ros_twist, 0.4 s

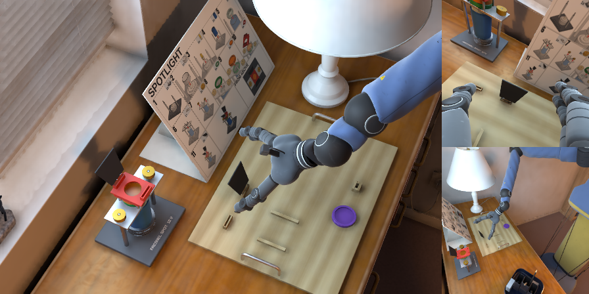R 722 -445 871, 71 -1 -71, 24 -93 26, 152, tips 0 -90 177, 15 89 178, -15 89 179. Base. Camera 406 408 2222, 24 -53 -81, -92 -39 -1

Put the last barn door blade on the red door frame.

twist: {linear: {x: 0.041, y: -0.001, z: 0.004}, angular: {x: -0.63, y: 0.75, z: 0.96}}
gripper: {position: 0.122}
thumb: {thumb_x: 0.000, thumb_y: 0.023, thumb_z: 0.001}
index: {index_x: 0.000, index_y: -0.035, index_z: 0.001}
middle: {middle_x: 0.000, middle_y: -0.031, middle_z: 0.001}
cmd_vel: {linear: {x: 0.000, y: 0.000}, angular: {z: 0.000}}
